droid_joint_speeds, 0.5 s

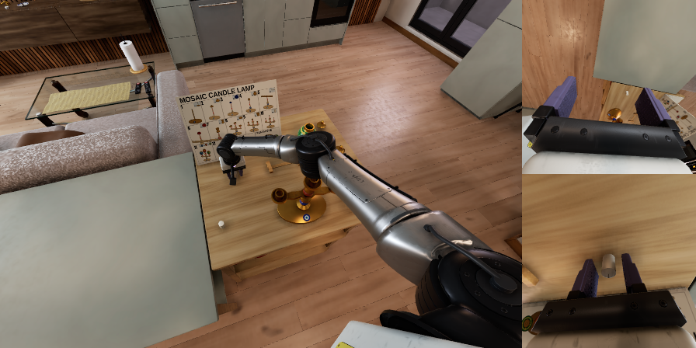R joints 67 27 -92 51 81 -67 51, 640 -272 31, 0 0 -100, 42 91 0, 40. L joints 116 64 -96 119 108 -99 124, 420 310 445, 0 0 -100, 93 -36 0, 94. Torso joints 398. Base. Camera 212 -46 754, 40 -36 -84, -66 -75 0

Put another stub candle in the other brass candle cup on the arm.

[0.00, 0.00, 0.00, 0.00, 0.00, 0.00, 0.00, 1.00, 0.00, 0.00, 0.00, 0.00, 0.00, 0.00, 0.00, 0.00, 0.000, 0.000, 0.000, 0.000]
